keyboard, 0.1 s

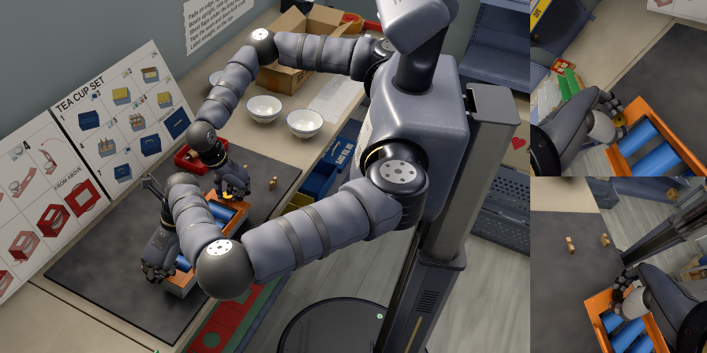R -66 975 982, -21 98 -2, 97 21 11, 21, tips 15 28 124, 24 64 125, 7 65 125, -9 40 60, -21 40 54. L -196 977 743, 13 98 16, 59 -20 78, 23, tips 16 -28 124, 23 -69 125, 6 -64 124, -10 -40 59, -21 -40 54. Base. Camera 1055, 2 68 74, 100 -3 0

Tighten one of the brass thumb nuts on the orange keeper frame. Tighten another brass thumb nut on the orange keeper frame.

R> s1 e11 x15 thumb 0 -3 1 index 0 0 1 L> e11 x14 index -1 1 -1 little 0 -1 -1
